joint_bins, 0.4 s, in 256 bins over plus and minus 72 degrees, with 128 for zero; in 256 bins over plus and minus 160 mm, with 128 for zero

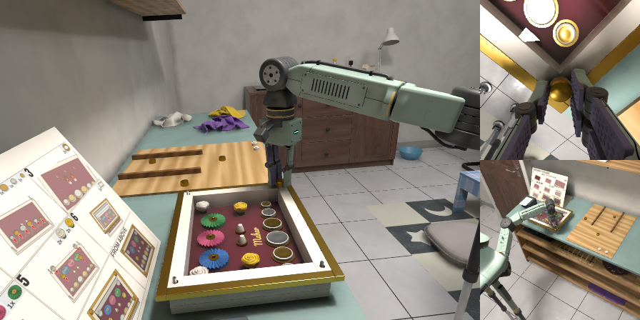R joints -38 99 80 80 -97 -101 94, 808 -24 75, 0 0 -100, 67 -74 0, 23. Torso joints 571. Base. Camera 956 656 383, -7 -93 -35, -99 9 -5

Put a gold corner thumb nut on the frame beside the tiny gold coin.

129 126 125 128 131 126 207 1 128 128 128 128
